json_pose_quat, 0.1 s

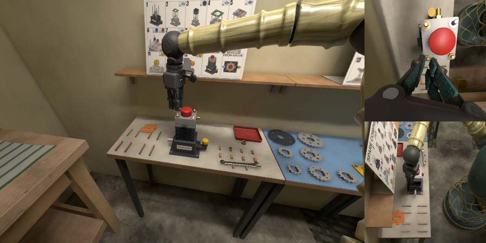R 678 42 221, 1 0 -100, -87 50 0, 12. Camera 138 2 508, 82 2 -57, 2 -100 0
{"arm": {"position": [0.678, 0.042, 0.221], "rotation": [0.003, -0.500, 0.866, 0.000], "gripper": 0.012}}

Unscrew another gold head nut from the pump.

{"arm": {"position": [0.669, 0.044, 0.221], "rotation": [0.003, -0.679, 0.735, 0.001], "gripper": 0.000}}
